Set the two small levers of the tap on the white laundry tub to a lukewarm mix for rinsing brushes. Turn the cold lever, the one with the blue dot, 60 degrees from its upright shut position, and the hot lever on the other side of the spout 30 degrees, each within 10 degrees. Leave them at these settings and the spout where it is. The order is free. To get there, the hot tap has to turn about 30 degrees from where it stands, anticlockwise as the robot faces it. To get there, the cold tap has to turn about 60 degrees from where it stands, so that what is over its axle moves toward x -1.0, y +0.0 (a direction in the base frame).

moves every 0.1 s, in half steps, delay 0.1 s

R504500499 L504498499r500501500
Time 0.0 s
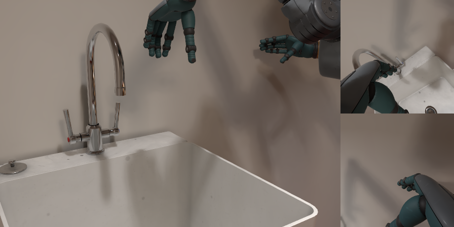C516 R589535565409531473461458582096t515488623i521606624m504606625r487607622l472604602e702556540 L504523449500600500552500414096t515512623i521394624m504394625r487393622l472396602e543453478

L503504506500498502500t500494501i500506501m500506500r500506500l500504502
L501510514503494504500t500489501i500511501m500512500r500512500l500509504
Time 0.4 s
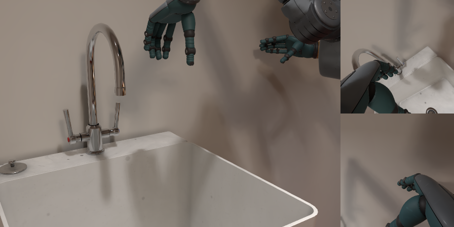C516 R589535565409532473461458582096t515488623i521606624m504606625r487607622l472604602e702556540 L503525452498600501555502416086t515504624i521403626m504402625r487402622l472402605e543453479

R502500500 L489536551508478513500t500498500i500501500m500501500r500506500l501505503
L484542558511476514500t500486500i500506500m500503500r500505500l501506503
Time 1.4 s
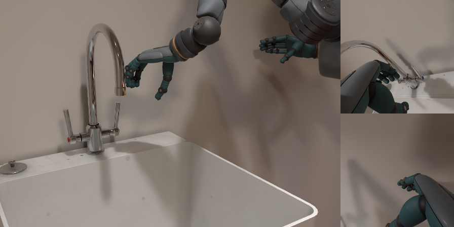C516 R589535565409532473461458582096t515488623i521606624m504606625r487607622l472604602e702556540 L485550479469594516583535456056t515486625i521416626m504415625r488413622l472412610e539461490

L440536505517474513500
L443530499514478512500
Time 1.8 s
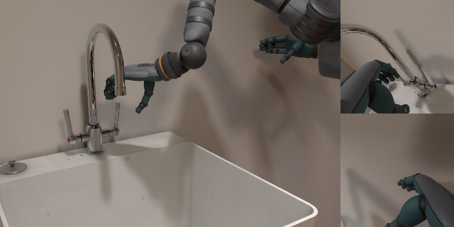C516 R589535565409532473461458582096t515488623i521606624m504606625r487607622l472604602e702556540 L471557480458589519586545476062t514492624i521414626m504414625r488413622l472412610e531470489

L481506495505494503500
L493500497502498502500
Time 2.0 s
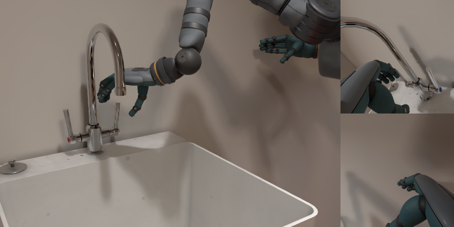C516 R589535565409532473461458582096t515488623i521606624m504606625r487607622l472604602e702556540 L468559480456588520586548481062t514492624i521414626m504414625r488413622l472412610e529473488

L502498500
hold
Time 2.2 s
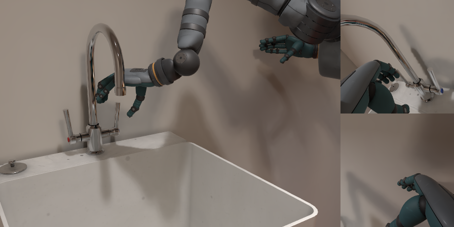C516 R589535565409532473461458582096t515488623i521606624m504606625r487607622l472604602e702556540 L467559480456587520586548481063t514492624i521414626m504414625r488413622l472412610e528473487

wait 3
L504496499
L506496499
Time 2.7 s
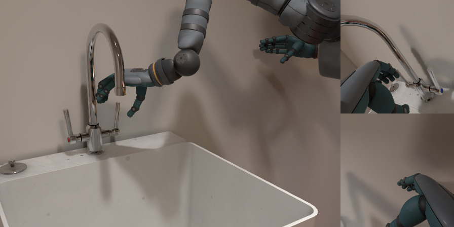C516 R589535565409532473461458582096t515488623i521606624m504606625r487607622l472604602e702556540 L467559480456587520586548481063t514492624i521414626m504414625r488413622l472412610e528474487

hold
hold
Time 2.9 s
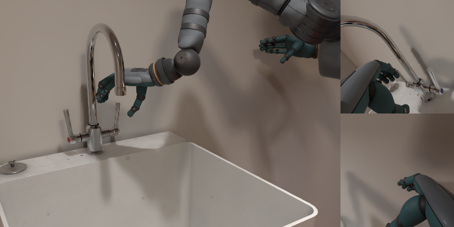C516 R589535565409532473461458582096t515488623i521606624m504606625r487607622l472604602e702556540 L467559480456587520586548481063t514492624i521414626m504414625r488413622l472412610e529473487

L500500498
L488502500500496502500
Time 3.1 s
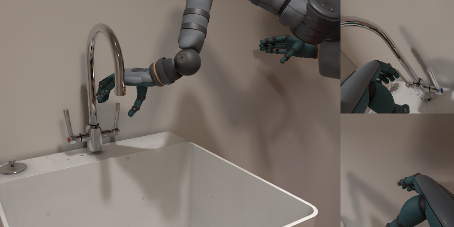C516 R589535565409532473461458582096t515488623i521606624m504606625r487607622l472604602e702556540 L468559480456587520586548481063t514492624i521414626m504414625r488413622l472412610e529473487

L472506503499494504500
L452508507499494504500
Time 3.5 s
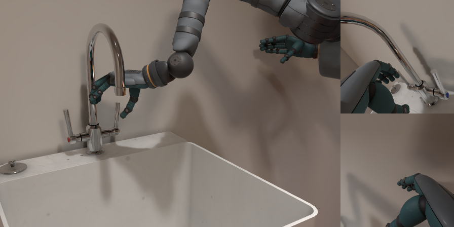C516 R589535565409532473461458582096t515488623i521606624m504606625r487607622l472604602e702556540 L461560481453586518585550484063t514492624i521414626m504414625r488413622l472412610e527476488

L428506518505504503500
L437508520504506501500e481532477
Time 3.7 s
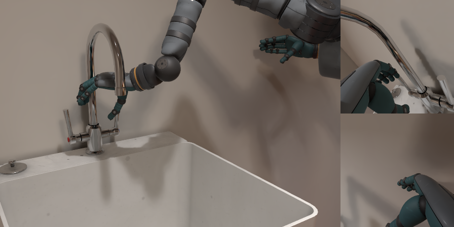C516 R589535565409532473461458582096t515488623i521606624m504606625r487607622l472604602e702556540 L452561482452585519584551484063t514492624i521414626m504414625r488413622l472412610e525480487

L448510518504508501500
R504498499 L464516515504508501500
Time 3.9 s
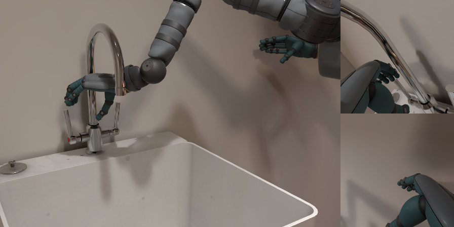C516 R589535565409532473461458582096t515488623i521606624m504606625r487607622l472604602e702556540 L446562484452585521584552484063t514492624i521414626m504414625r488413622l472412610e523483484

L477524508502506500500
L492526501
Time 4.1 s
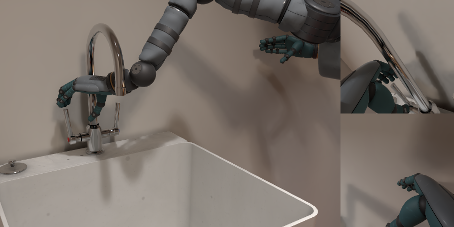C516 R589535565409532473461458582096t515488623i521606624m504606625r487607622l472604602e702556540 L440565487453585525583552482063t514492624i521414626m504414625r488413622l472412610e521487482

L503524495
L510516488500498500500
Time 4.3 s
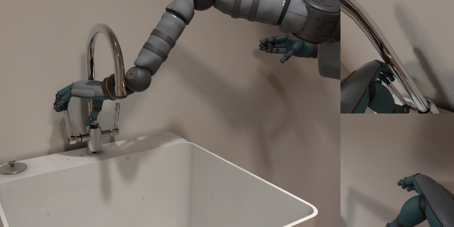C516 R589534565409532473461458582096t515488623i521606624m504606625r487607622l472604602e702556540 L438568487453585525583552480063t514492624i521414626m504414625r488413622l472412610e520491481

L513506483
L514498485497496496500
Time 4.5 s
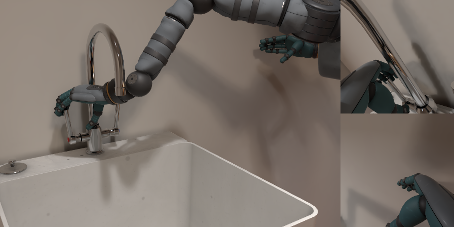C516 R589534565409532473461458582096t515488623i521606624m504606625r487607622l472604602e702556540 L439570486453585525584552481063t514492624i521414626m504414625r488413622l472412610e520492481

L514494485497492493500
L515492485497490493500m499504499
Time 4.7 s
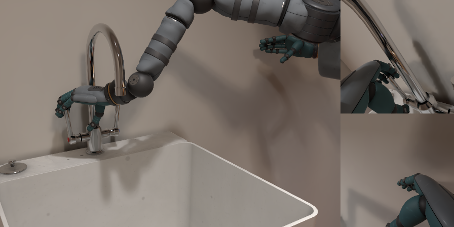C516 R589535565409532473461458582096t515488623i521606624m504606625r487607622l472604602e702556540 L440570485454585524584551481064t514492624i521414626m505410626r488413622l472412610e520491481

L515492485497490494500m499506499
L515494485497490494500m499507499
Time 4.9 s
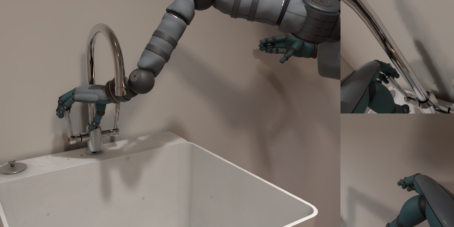C516 R589535565409532473461458582096t515488623i521606624m504606625r487607622l472604602e702556540 L441570484456587522586548484065t514492624i521414626m505410626r488413622l472412610e520489482

L514494485497490493500m499508499
L514494485497490493500m500509499
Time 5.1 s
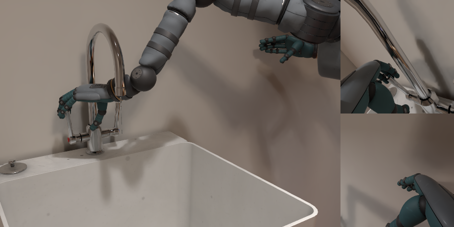C516 R589535565409532473461458582096t515488623i521606624m504606625r487607622l472604602e702556540 L442570483457588520587546485065t514492624i521414626m504409626r488413622l472412610e521488482

L516496487497490494500
L516498487497492494500m500510498
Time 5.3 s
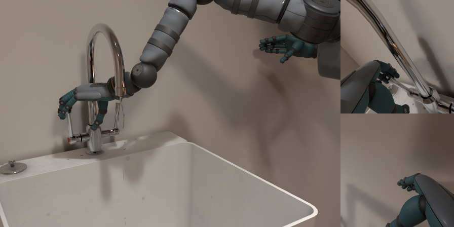C516 R589534565409532473461458582096t515488623i521606624m504606625r487607622l472604602e702556540 L443569481459590517590543488065t514492624i521414626m504410626r488413622l472412610e522486483

L516498487497492493500m500511498e505496513
L516498487499490492500m500512498e506498519
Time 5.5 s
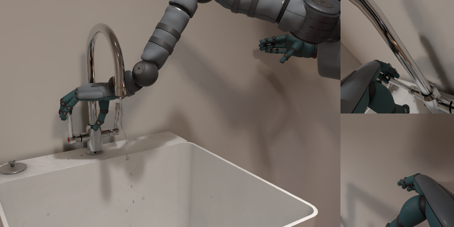C516 R589534565409532473461458582096t515488623i521606624m504606625r487607622l472604602e702556540 L444569480461591515591541490065t514492624i521414626m504409626r488413622l472412610e522485484

L514498489499492494500m500513498e506500519
L513498492498494498500m500513497
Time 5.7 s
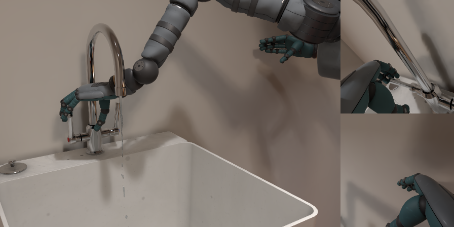C516 R589534565409532473461458582096t515488623i521606624m504606625r487607622l472604602e702555540 L444570479463592513592538493065t514492624i521414626m504410626r488413622l472412610e523485485

Lm500514497
Lm500515497
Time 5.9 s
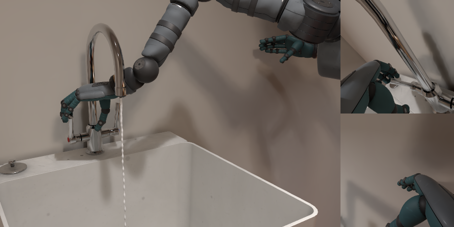C516 R589534565409532473461458582096t515488623i521606624m504606625r487607622l472604602e702555540 L445570478464592512593537495065t514492624i521414626m504410626r488413622l472412610e523485487

Lm500515497
L510494498m500515497
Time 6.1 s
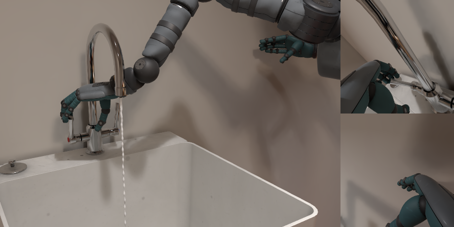C516 R589534565409532473461458582096t515488623i521606624m504606625r487607622l472604602e702555540 L445570478464592512593537495065t514492624i521414626m504411625r488413622l472412610e523485487

L508482500m500516497e504496509
L507472503e510490519
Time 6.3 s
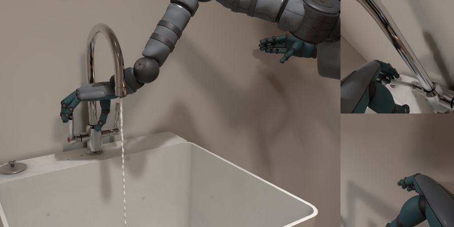C516 R589534565409532473461458582096t515488623i521606624m504606625r487607622l472604602e703555540 L445569478464592512593537495064t514492624i521414626m504412625r488413622l472412610e523485487

L507468503e511486516
L508472500500500500500m500505499e510484510
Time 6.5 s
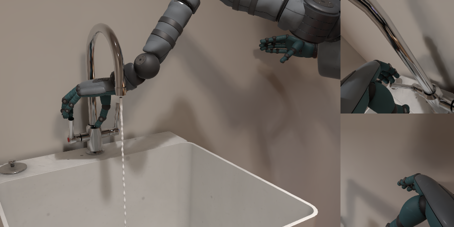C516 R589534565409531473461458582096t515488623i521606624m504606625r487607622l472604602e703555540 L445567479464592512593537495060t514492624i521414626m504419624r488413622l472412610e524483489

L527476501499502504500m500492502e515482517
L549482501498506509500m500489503e519482527
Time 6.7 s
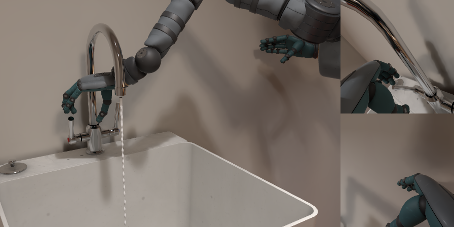C516 R590535565409531473461458582096t515488623i521606624m504606625r487607622l472604602e702555540 L446563479464592511593537495057t514492624i521414626m504427622r488413622l472412610e526481490

L572484505496512513500m500489502
L585488510497518515500
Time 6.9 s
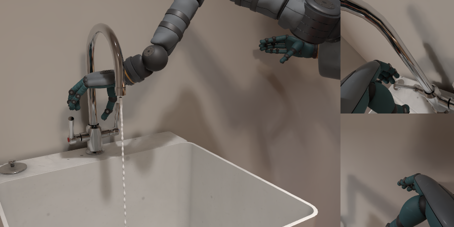C516 R589535565409532473461458582096t515488623i521606624m504606625r487607622l472604602e702556540 L451561479461591511591540493060t515492624i521414626m504420624r488413622l472412610e528479493

L581492517497522517500
L566496526497526517500e501504506
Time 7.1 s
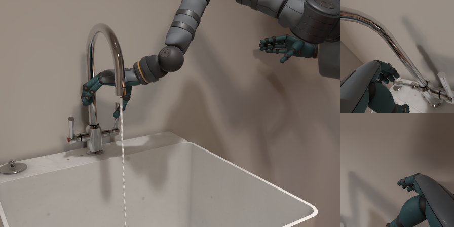C516 R589534565409531473461458582096t515488623i521606624m504606625r487607622l472604602e702556540 L460560480456589512588545486063t515492624i521414626m504415625r488413622l472412610e530478496

L550502537499530516500e493510495
L533506547501534516500
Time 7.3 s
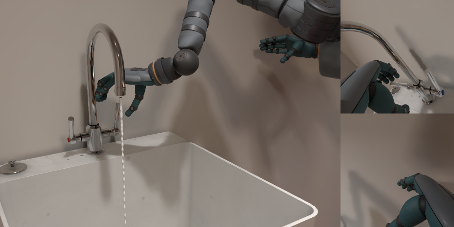C516 R589534565409531473461458582096t515488623i521606624m504606625r487607622l472604602e702556540 L467559483452586515583551477063t515492624i521414626m504414625r488413622l472412610e530478498

L518510552501532514500
L508512551500530512500
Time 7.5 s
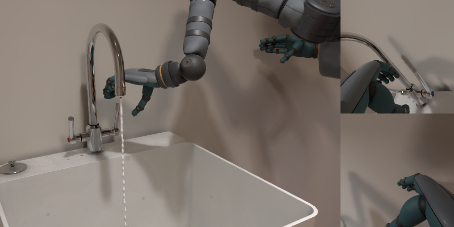C516 R589535565409532473461458582096t515488623i521606624m504606625r487607622l472604602e702556540 L471560488449583522576556467063t515492624i521414626m504414625r488413622l472412610e529480498

L499516549500526510500
L494520546500522508500
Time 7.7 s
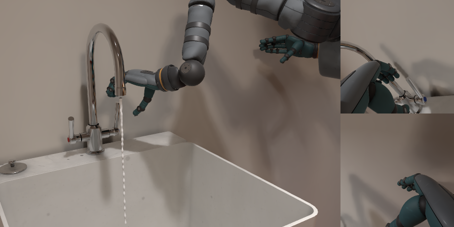C516 R589535565409532473461458582096t515488623i521606624m504606625r487607622l472604602e702556540 L471561495447581528569559459063t515492624i521414626m504414625r488413622l472412610e529484499

L493526538499518506500
L495530527501514504500
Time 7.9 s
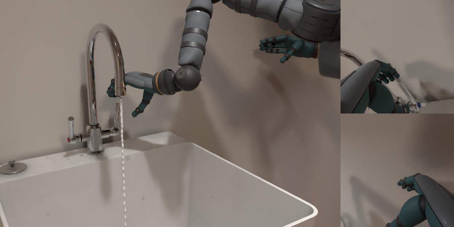C516 R589534565409532473461458582096t515488623i521606624m504606625r487607622l472604602e702556540 L470563500447579532563561453063t515492624i521414626m504414625r488413622l472412610e528487499

L498532513500508502500
L502530500500502502500
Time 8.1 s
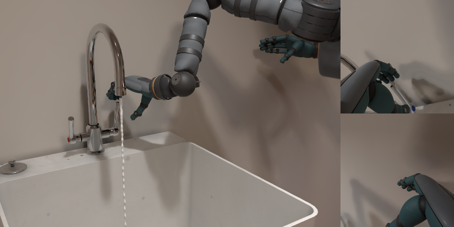C516 R589534565409532473461458582096t515488623i521606624m504606625r487607622l472604602e702556540 L470567504448578535560562449063t515492624i521414626m504414625r488413622l472412610e527491499

L510520488
L516510479
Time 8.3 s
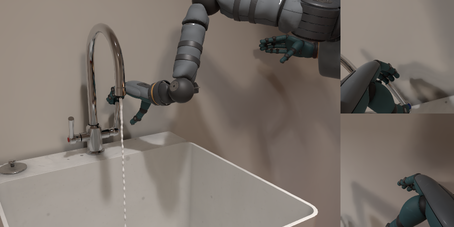C516 R589534565409532473461458582096t515488623i521606624m504606625r487607622l472604602e702556540 L469570504448578535559562448063t515492624i521414626m504414625r488413622l472412610e526494499

L520504474
L521502470500498500500m500502500
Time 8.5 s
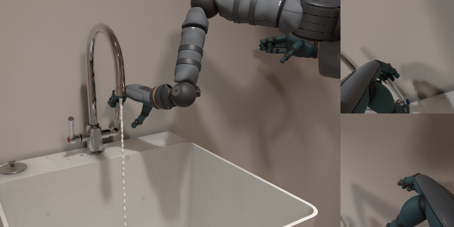C516 R589534565409532473461458582096t515488623i521606624m504606625r487607622l472604602e702556540 L471572502448577536558563449064t515492624i521414626m504412625r488413622l472412610e525496498

L522502465500496500500m500505500r500501500
L524504465500496500500m500508500
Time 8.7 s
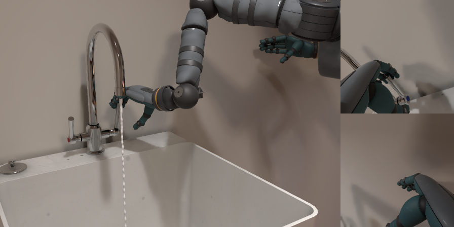C516 R589535566409532473461458582096t515488623i521606624m504606625r487607622l472604602e702556540 L472572500448577536558563449066t515492624i521414626m504408626r487413622l472412610e524496497

L522508465500496500500m499509499
L522514467m499511499
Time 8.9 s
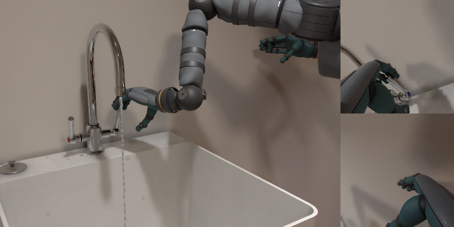C516 R589535565409532473461458582096t515488623i521606624m504606625r487607622l472604602e702556540 L474573497447577535559563449066t515492624i521414626m505407626r487413622l472412610e524497496

L521518470500496500500m499512499e490516479
L519520470m499513498e485506464
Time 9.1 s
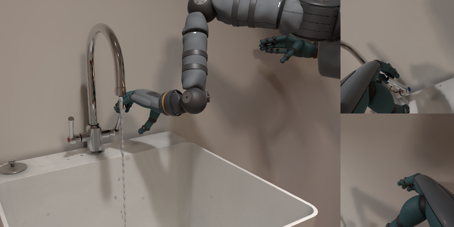C516 R589534565409532473461458582096t515488623i521606624m504606625r487607622l472604602e702556540 L476573494447577535559563450066t515492624i521414626m505408626r487413622l472412610e523499494

L518522474502496498500m499514498e484504458
Re498500502 L514522479m499514498
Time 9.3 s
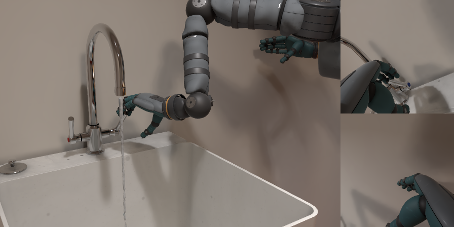C516 R589534565409531473461458582096t515488623i521606624m504606625r487607622l472604602e702556540 L478576491446577534559564451066t515492624i521414626m504409626r487414622l472412610e521500490

L511516484m499514498
L506508491498498498500m500513498
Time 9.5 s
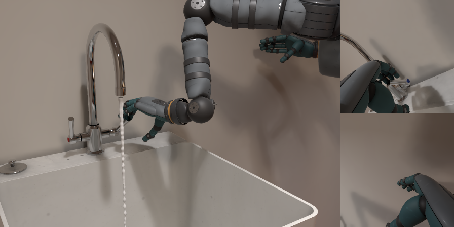C516 R589535565409532473461458582096t515488623i521606624m504606625r487607622l472604602e702555540 L479578489446577535560564452064t515492624i521414626m504411625r487414622l472412610e520501487

hold
Lm500511499
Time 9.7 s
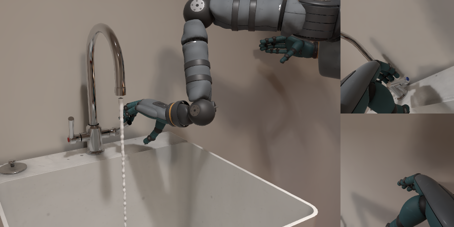C516 R589535565409532473461458582096t515488623i521606624m504606625r487607622l472604602e702556540 L479579489446577535560564452063t515492624i521414626m503414625r487414622l472412610e520502487

L503500495t500503500i500497500m500508499r500497500l500497499
L503488495t500509500i500491500m500501500r500491500l500492497e498478490
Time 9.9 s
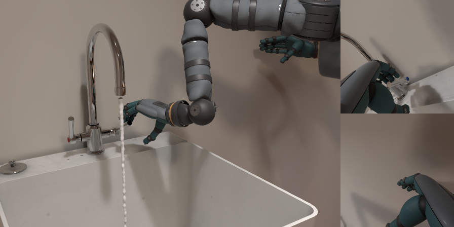C516 R589534565409531473461458582096t515488623i521606624m504606625r487607622l472604602e702556540 L479579489446577534560564452063t515492624i521414626m504415625r487414622l472412610e520502487

L502474498t500514500i500487500m500492501r500486500l500489495e499462484
L502462500t501517499i500487500m500484502r500483500l500489495
